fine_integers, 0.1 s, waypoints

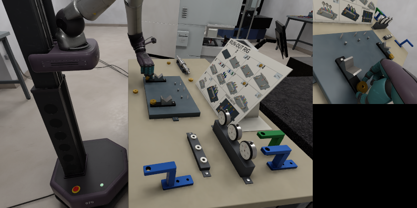R 401 -16 913, 1 0 -100, 35 -94 1, 15, tips 16 25 124, 15 66 126, 6 45 75, -9 41 67, -20 39 60. Base. Camera 236 -910 1331, 20 81 -55, 98 -21 4
40139,-1551,91337,30866,5525,151,1512,1630,2503,12428,1485,6559,12557,643,4470,7528,-939,4074,6698,-2042,3918,6049,0,0,0

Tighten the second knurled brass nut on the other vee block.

40105,-1534,91362,30873,5509,143,1851,930,2303,12428,2185,6759,12557,641,4369,7430,-942,4075,6604,-2017,3921,6066,5,-23,-3
